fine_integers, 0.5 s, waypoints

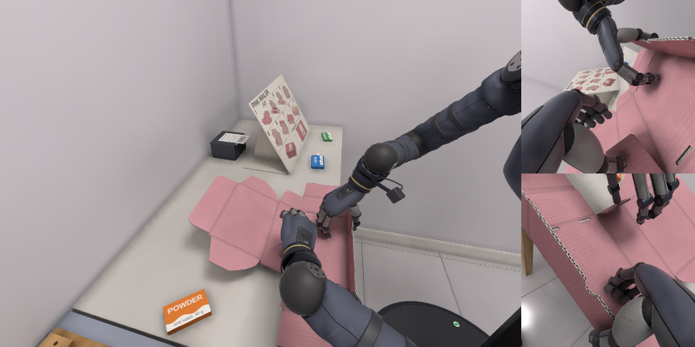R 419 -55 22, -14 -5 -99, 91 39 -15, 56, tips 15 10 125, 21 82 125, 4 80 125, -12 76 122, -28 78 109. L 538 64 80, 45 -45 -77, 21 89 -41, 56, tips 16 -12 125, 21 -82 125, 4 -83 125, -13 -83 122, -28 -85 109. Base. Camera 474 461 543, 25 -79 -56, -96 -28 -4
41907,-5471,2211,-16743,-25464,1861,5592,1514,965,12466,2116,8150,12493,391,7964,12517,-1247,7576,12198,-2756,7759,10940,53840,6358,7966,1327,25531,-6226,5616,1560,-1153,12468,2072,-8248,12547,396,-8291,12490,-1258,-8335,12159,-2756,-8533,10910,0,0,0

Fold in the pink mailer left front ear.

41683,-5704,1414,-16678,-25391,2202,5480,1529,1079,12477,2133,7939,12554,392,8020,12534,-1250,7610,12195,-2749,7829,10947,47446,15072,9252,1743,27161,-8360,5695,1582,-1070,12470,2137,-8262,12608,398,-8306,12478,-1268,-8357,12137,-2756,-8469,10928,-13,-2,-2
